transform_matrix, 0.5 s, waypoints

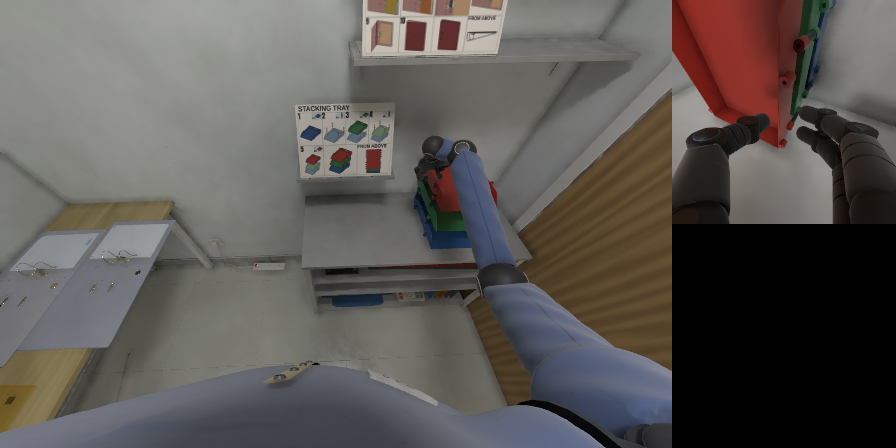R 1030 -306 317, 53 -29 -80, -15 89 -42, 36, tips 0 -30 176, 15 29 178, -15 28 178. Base. Camera 134 5 976, 62 10 -78, 15 -99 0
matrix: -0.836 -0.150 0.527 1.030 -0.343 0.893 -0.291 -0.306 -0.427 -0.424 -0.798 0.317; gripper: 0.036; thumb: 0.000 -0.030 0.176; index: 0.015 0.029 0.178; middle: -0.015 0.028 0.178
base: 0.000 0.000 0.000

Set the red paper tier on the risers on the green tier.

matrix: -0.841 -0.146 0.521 0.954 -0.340 0.892 -0.299 -0.340 -0.421 -0.429 -0.800 0.349; thumb: 0.000 -0.031 0.177
